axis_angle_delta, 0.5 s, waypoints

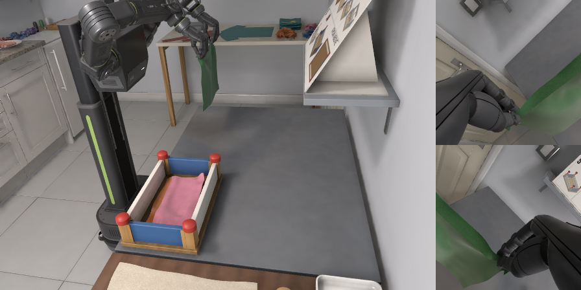R 454 -103 324, 0 0 -100, 100 9 0, 0, tips 13 33 104, 19 43 106, 2 40 105, -10 38 102, -23 40 92. L 451 90 328, 0 0 -100, -100 3 0, 0, tips 12 -31 105, 18 -42 105, 2 -42 106, -11 -39 103, -23 -39 92. Base. Camera 825 -1351 713, -22 82 -52, 97 22 -7

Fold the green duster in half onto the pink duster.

right position: 0.0 0.2 0.0; thumb: 0.4 2.8 -1.5; index: -0.3 -1.8 -0.9; middle: 0.2 -0.7 -0.4; ring: 0.0 0.0 0.0; little: 0.1 0.1 0.0
left position: 0.0 0.2 0.0; thumb: 0.5 -3.3 -1.7; index: -0.3 1.7 -0.8; middle: 0.2 1.0 -0.5; ring: 0.0 0.0 -0.1; little: 0.0 -0.1 0.0
base: -0.1 -2.1 0.0
